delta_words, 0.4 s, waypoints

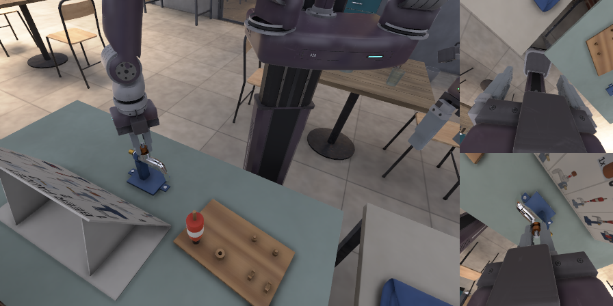R -197 439 455, 0 100 0, -86 0 -51, 18. L 433 273 347, 0 100 0, -99 0 -14, 94. Base. Camera 583, 5 70 71, 100 -7 0

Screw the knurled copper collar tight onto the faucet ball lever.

R right 0 cw 52 close 18 L right 0 tipaway 0 B501500501
